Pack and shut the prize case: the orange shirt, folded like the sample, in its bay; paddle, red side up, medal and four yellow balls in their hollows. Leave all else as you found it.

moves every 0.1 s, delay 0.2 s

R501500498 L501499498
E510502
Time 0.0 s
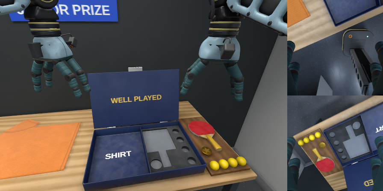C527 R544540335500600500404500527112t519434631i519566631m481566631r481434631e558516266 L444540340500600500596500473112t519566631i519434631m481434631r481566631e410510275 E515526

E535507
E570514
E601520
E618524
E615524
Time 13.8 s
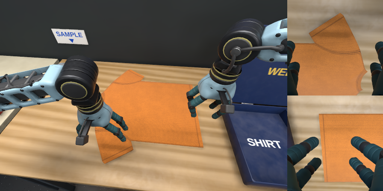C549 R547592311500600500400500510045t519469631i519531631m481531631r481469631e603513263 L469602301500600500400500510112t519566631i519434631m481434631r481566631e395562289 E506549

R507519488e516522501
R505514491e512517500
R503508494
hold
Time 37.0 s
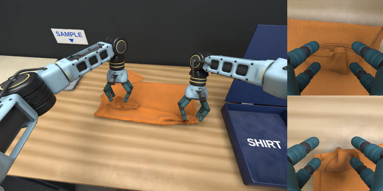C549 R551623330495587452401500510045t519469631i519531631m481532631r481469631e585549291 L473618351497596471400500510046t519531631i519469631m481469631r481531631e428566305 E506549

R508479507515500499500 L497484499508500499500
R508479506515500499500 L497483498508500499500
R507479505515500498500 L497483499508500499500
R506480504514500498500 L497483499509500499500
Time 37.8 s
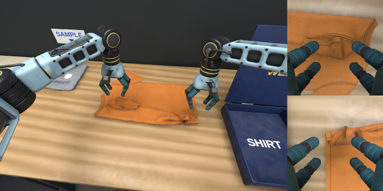C549 R556611336498598481401500510045t519469631i519531631m481532631r481469631e596537283 L471608351499599490400500510046t519532631i519469631m481469631r481531631e417562303 E506549

R502484499513500499500 L497485499507500499500
R501487499511500499500 L498488499506500499500
R500490499508500499500 L499491499505500499500
L499494499
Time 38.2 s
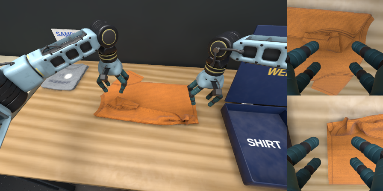C549 R557606336500600496400500510045t519469631i519531631m481532631r481469631e601532278 L470604352500600498400500510046t519532631i519469631m481469631r481531631e414560302 E506549

R500497499502500500500
R500499499
hold
hold
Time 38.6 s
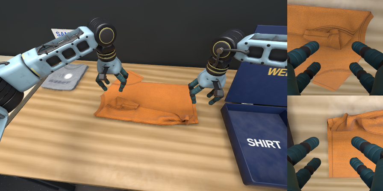C549 R557605337500600500401500510045t519469631i519531631m481532631r481469631e602531277 L470602352500600500400500510046t519532631i519469631m481469631r481531631e413560302 E506549

R499500498t500511500i500489500m500490500r500510500 L500501499500503500500t500490500i500510500m500510500r500490500
R499502497t500504499i500494499m500494499r500506499 L500502499500505500500t500492498i500511498m500511498r500489498
R498503495499500500500t500514496i500479494m500479494r500521494 L501504498500509500500t500496500i500503500m500503500r500497500
R498505494t500504500i500495500m500496500r500505500 L501506498500511500500t500496500i500503500m500504500r500496500
R497506492498500500500m500498501r500502501 L502508498500515500500t500490498i500515496m500515496r500485496
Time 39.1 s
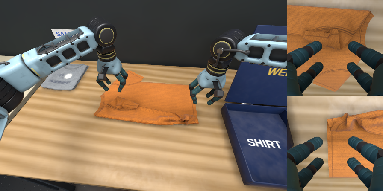C549 R556605336500600500401500510033t519476631i519525631m481526631r481474631e602531277 L470602352500600500401500512033t519525631i519476631m481475630r481525631e413560302 E506549

R496507491498500500500t500504500i500493499m500492499r500508499 L502509498500518500500t500497501i500503501m500503501r500497501
R495508490497500500500t500516494i500476490m500475490r500524490 L503510498500521500500t500491497i500513496m500512496r500488496
R495509489t500499501i500503501m500502501r500497501 L503511497500523500500t500503501i500495502m500495502r500505502
R495510488497500501500 L504512497500524500500
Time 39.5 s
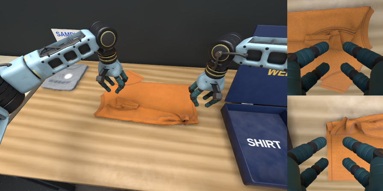C549 R556607334500600498400500510020t519481630i519517630m481518630r481483630e602532277 L470605352500600500404500526017t519518630i519484629m481484629r481516629e413561302 E506549

R495510488 L504512497500524500500
R495510488497500501500 L504512497500524500500i500496501m500496501e501501500
R495510489497500500500 L503512498500524500500
R494510489497500500500 L503512498501525500500
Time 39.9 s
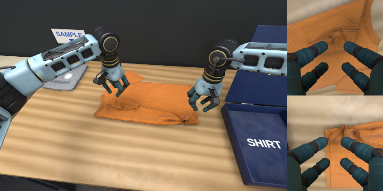C549 R554610331499600495400500510021t519481631i519518631m481518630r481481630e602533277 L472609351500600500415500553023t519520631i519480631m481480631r481520631e414562302 E506549

R494510488497500500500 L503512498500525500500
R494509488 L503512497500524500500
R495509488498500501500 L503512497500524500500
R495509489497500501500 L503512497500524500500
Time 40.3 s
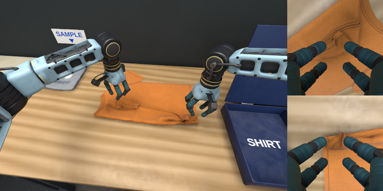C549 R552614327499600492400500510023t519480631i519520631m481519631r481480631e602534278 L473613351500600500433500575025t519521631i519479631m481479631r481520631e414563302 E506549

R495510488 L503512498501524499500
R495510488497500500500 L503512498500524499500
R495510488497500500500 L503513498500524500500
R495510489497500500500 L503513497500525500500
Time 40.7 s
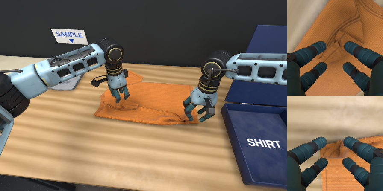C549 R550617324499599489401500510023t519480631i519520631m481519631r481480631e602535279 L474617350500600500456500590025t519521631i519479631m481479631r481520631e414565302 E506549

R494510489497500500500 L504512497501524500500
R495510489 L504511498501523500500
R495509489498500500500 L503511498500522500500
R496508491498500501500 L502510498500519500500
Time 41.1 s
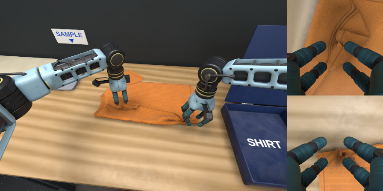C549 R549620321499599486401500510023t519480631i519520631m481519631r481480631e601536279 L475621350500600500478500598025t519521631i519479631m481479631r481520631e415566302 E506549

R496506492498500501500 L502508498500516500500
R497505494 L502506498500513500500
R498503495499500500500 L501504498500510500500
R499502496
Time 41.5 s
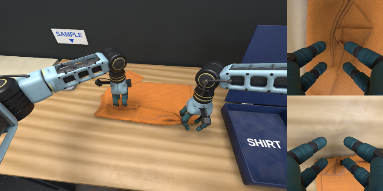C549 R547623318498599484400500510023t519480631i519520631m481519631r481480631e601538280 L476625349500600500503500600025t519521631i519479631m481479631r481520631e416567302 E506549

hold
L500500499
hold
hold
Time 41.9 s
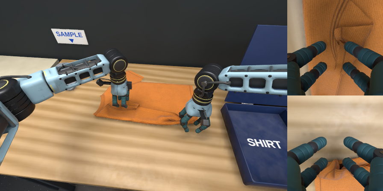C549 R547624317498599483400500510023t519480631i519520631m481519631r481480631e601538280 L476626349500600500510500600025t519521631i519479631m481479631r481520631e416567302 E506549

R500502499 L500501499
R500504499 L499502499
R500508500 L499504499
R500511500 L498506500
R500513501e494504505 L498508500e501500500
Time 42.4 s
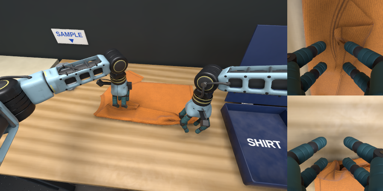C549 R547625317498599483400500510023t519480631i519520631m481519631r481480631e601539280 L476627349500600500510500600025t519521631i519479631m481479631r481520631e416568302 E506549

R500513502 L498509500
R500512503 L499510499
R500510504 L499510499
R500509504 L500510499
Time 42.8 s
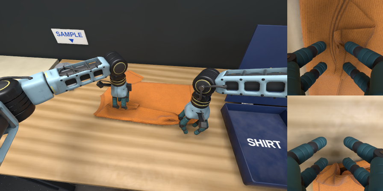C549 R547629317498598483400500510023t519480631i519520631m481519631r481480631e600540281 L476629349500600500510500600025t519521631i519479631m481479631r481520631e416568302 E506549

R500508505 L500510499
R501507506 L499510499
R501506508 L499510499
R501505510 L499509499
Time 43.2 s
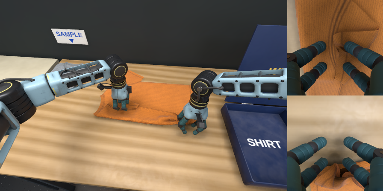C549 R547632319498598483400500510023t519480631i519520631m481519631r481480631e598542283 L476633350500600500510500600025t519521631i519479631m481479631r481520631e417569301 E506549

R501504510 L500509499
R501503509 L500507499
R501501507 L500505499
R500500504 L500503499
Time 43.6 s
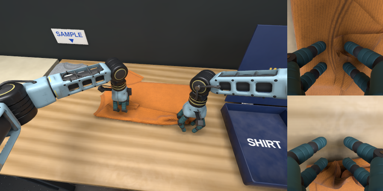C549 R548634323498598483401500510023t519480631i519520631m481519631r481480631e596543284 L475636350500600500510500600025t519521631i519479631m481479631r481520631e417571301 E506549

hold
R500500500
Lr500501500
hold
Lt500501500
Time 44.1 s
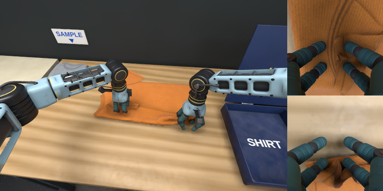C549 R548634324498598483401500510023t519480631i519520631m481519631r481480631e596544285 L475637350500600500510500600025t519521631i519479631m481479631r481520631e417571301 E506549

hold
R500499500t500505500i500495500m500496500r500504500 Lt500496500i500505500m500504500r500496500
R500499501 L500500500
R500499502t500506500m500496500r500504500 L500500502t500496500i500505500m500504500r500496500
R500499503t500506500i500495500m500496500r500504500 L501499502t500496500i500505500m500504500r500496500
Rt500506500i500495500m500496500r500504500 L501499503t500496500i500505500m500504500r500496500
Rt500506500m500496500r500504500 L500499502t500496500i500505500m500504500r500496500
